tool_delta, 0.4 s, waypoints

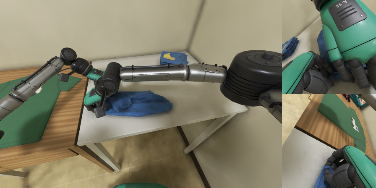R -173 391 261, 6 99 12, -100 5 8, 6, tips 16 42 120, 21 61 123, 4 66 124, -13 66 122, -28 68 109. L -158 390 357, 9 99 -5, -100 9 -2, 7, tips 17 -42 119, 21 -61 123, 4 -67 124, -13 -67 122, -27 -69 110. Base. Head 0 34. Camera 405, 0 74 67, 100 0 0

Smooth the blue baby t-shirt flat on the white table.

R499497503500500500494t501505499i500494499m500494500r500494500l500494500 L500497503500500500493t500497499i500505499m500506500r500507500l500507500 B500500500
